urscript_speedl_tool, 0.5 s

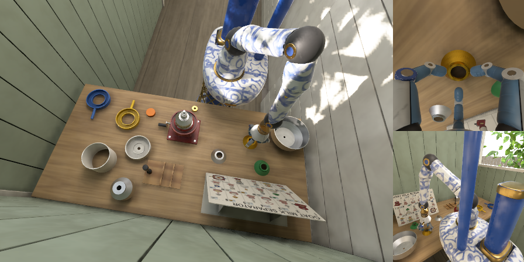R 364 907 334, 0 100 0, 25 0 -97, 49, tips 0 -33 133, 28 16 133, -28 17 133. Base. Camera 942, 6 92 39, 100 -6 0

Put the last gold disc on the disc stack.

speedl(in_tool([0.001, 0.000, 0.026, 0.00, 0.00, 0.00]), a=5)
rq_move(167)
set_thumb([0.000, 0.000, 0.000])
set_index([0.000, 0.000, 0.000])
set_middle([0.000, 0.000, 0.000])
set_base([0.000, 0.000, 0.000])
